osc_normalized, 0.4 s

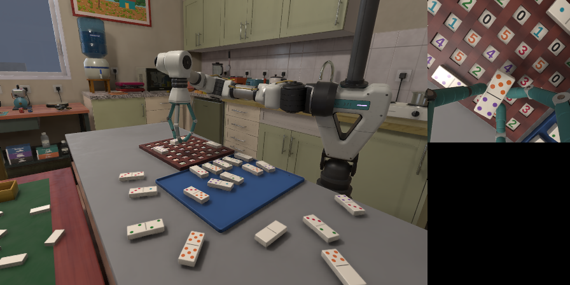R 407 -550 76, 0 -1 -100, 8 100 -1, 27, tips 0 -26 199, 13 11 198, -12 11 197. Base. Camera 1035 11 330, -80 -52 -30, -55 84 2

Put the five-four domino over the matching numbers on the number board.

[-0.264, -0.108, -0.130, 0.013, 0.001, -0.169, 0.86, 0.000, 0.000, 0.000, 0.007, -0.011, 0.007, -0.008, 0.000, 0.005, 0.000, 0.000, 0.000]
